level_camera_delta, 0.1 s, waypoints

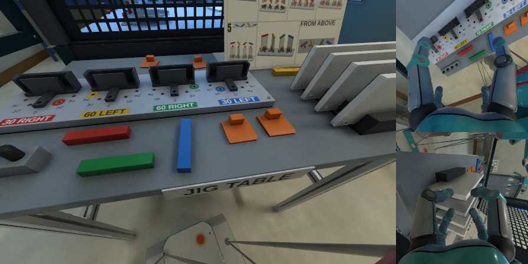R 526 96 239, -90 41 -15, -40 -65 65, 46, tips 0 -29 123, 30 0 123, 0 30 123, -30 0 123. L -182 -126 249, 0 100 0, 93 0 36, 126, tips 0 73 123, 73 0 123, 0 -73 123, -73 0 123. Base. Head -21 49. Camera 204, 0 75 66, 100 0 0

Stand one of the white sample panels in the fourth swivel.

R499500500500500499499t500500500i500500500m500500500r500500500 L500500500 B500500500
